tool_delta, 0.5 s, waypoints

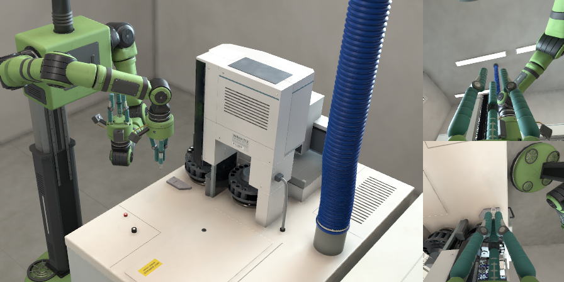R -122 972 1429, 0 100 0, -96 0 27, 8. L -264 833 1566, 0 -100 0, -83 0 -56, 28. Camera 1096, 2 53 85, 100 -4 0

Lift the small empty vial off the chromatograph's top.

R446601325499500465499 L500500500
